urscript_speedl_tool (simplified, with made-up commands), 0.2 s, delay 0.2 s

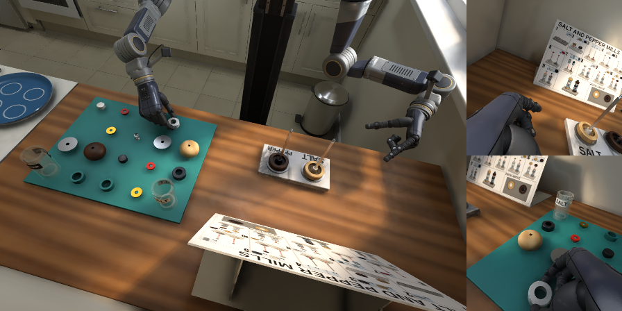R -155 586 535, 46 89 1, 1 0 -100, 18, tips 15 23 124, 15 70 125, 6 43 67, -10 40 60, -21 40 54. L 457 512 429, -86 50 -10, -11 0 99, 72, tips 15 12 123, 15 -106 124, 6 -44 74, -10 -40 66, -22 -39 59. Base. Camera 1463, 6 82 57, 100 -7 0

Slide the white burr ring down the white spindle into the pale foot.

right: speedl(in_tool([0.135, 0.038, -0.082, 0.00, 0.00, 0.00]), a=5)
right: rq_move(246)
right: set_thumb([0.000, 0.000, 0.000])
right: set_index([0.000, 0.000, 0.000])
right: set_middle([0.000, 0.000, -0.005])
right: set_ring([0.000, 0.004, -0.006])
right: set_little([-0.002, 0.006, -0.005])
left: speedl(in_tool([0.000, 0.000, 0.000, 0.00, 0.00, 0.00]), a=5)
left: rq_move(64)
left: set_thumb([0.000, 0.000, 0.000])
left: set_index([0.000, 0.000, 0.000])
left: set_middle([0.000, 0.000, 0.000])
left: set_ring([0.000, 0.000, 0.000])
left: set_little([0.000, 0.000, 0.000])
set_base([0.000, 0.000, 0.00])
